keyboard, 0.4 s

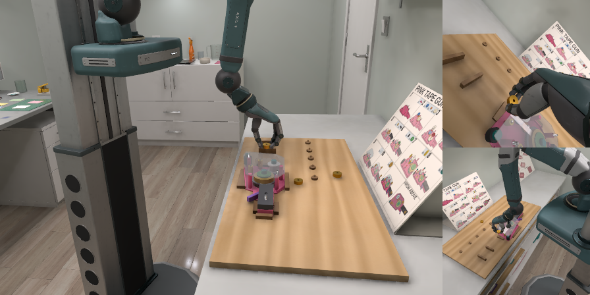R 129 402 1072, 1 100 0, 100 -1 -3, 17, tips 16 30 124, 24 61 125, 7 63 125. Base. Camera 493, -1 36 93, 100 3 0

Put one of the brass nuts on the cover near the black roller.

> a51 r8 s38 e6 x15
